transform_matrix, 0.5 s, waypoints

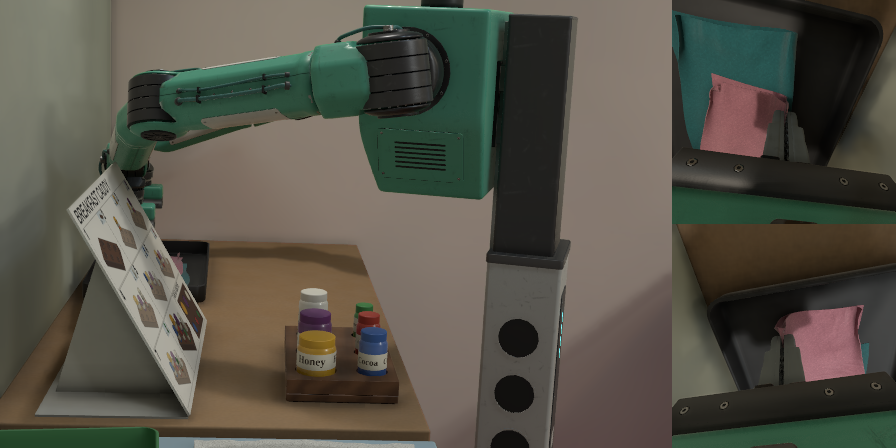R 756 -286 49, -1 0 -100, -92 -38 1, 2. L 671 -67 50, 0 0 -100, 92 38 0, 2. Base. Camera -275 1783 547, 26 -95 -19, -96 -28 4
right matrix: 0.380 -0.925 -0.010 0.756 -0.925 -0.380 0.001 -0.286 -0.005 0.009 -1.000 0.049; gripper: 0.002
left matrix: -0.382 0.924 0.002 0.671 0.924 0.382 -0.003 -0.067 -0.004 0.001 -1.000 0.050; gripper: 0.002
base: 0.000 0.000 0.000

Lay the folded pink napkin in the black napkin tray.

right matrix: 0.380 -0.925 -0.004 0.762 -0.925 -0.380 -0.003 -0.284 0.001 0.005 -1.000 0.042; gripper: 0.000
left matrix: -0.382 0.924 0.007 0.677 0.924 0.382 0.000 -0.063 -0.003 0.006 -1.000 0.042; gripper: 0.000
